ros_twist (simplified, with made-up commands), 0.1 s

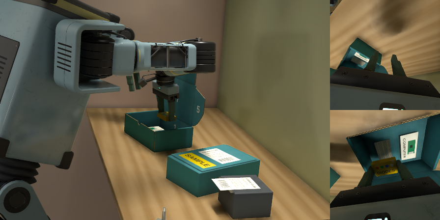R 507 -10 908, 11 -2 -99, 16 99 0, 61. L 562 257 946, 9 -25 -97, 94 35 0, 37. Base. Camera -708 -1408 1444, 63 73 -27, 77 -64 7

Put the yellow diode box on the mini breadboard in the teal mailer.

right_twist: {linear: {x: -0.012, y: -0.003, z: -0.162}, angular: {x: 0.00, y: 0.00, z: 0.00}}
right_gripper: {position: 0.060}
left_twist: {linear: {x: 0.000, y: 0.000, z: 0.000}, angular: {x: 0.00, y: 0.00, z: 0.00}}
left_gripper: {position: 0.037}
cmd_vel: {linear: {x: 0.000, y: 0.000}, angular: {z: 0.00}}
